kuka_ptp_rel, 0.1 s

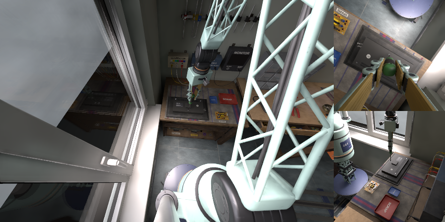R joints -8 33 130 0 18 165, 599 79 243, 0 0 -100, -39 92 0, 30. Torso joints 211. Camera 50 217 882, 54 5 -84, 9 -100 0

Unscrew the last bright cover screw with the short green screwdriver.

PTP_REL {A1 0.07, A2 0.20, A3 0.00, A4 0.12, A5 -0.16, A6 -2.80}
GRIP(0.4)
